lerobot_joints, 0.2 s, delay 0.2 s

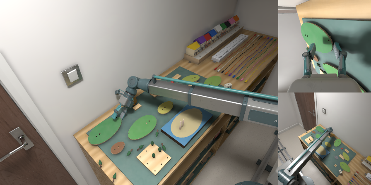R joints -16 82 202 200 45 -74 6, 872 390 874, 0 70 -71, 1 -71 -70, 55. Torso joints 659. Base. Camera 247 736 1696, 56 -47 -68, -69 -72 -7
{"j1.pos": -15.7, "j2.pos": 82.5, "j3.pos": 202.4, "j4.pos": 200.0, "j5.pos": 44.7, "j6.pos": -73.9, "j7.pos": 5.6, "grip.pos": 58, "t1.pos": 658.8, "forward.pos": 0.0, "left.pos": 0.0, "turn_left.pos": 0.0}

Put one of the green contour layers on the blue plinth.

{"j1.pos": -12.9, "j2.pos": 79.0, "j3.pos": 201.3, "j4.pos": 198.9, "j5.pos": 64.1, "j6.pos": -73.8, "j7.pos": -4.5, "grip.pos": 58, "t1.pos": 658.7, "forward.pos": 0.0, "left.pos": 0.0, "turn_left.pos": 0.0}
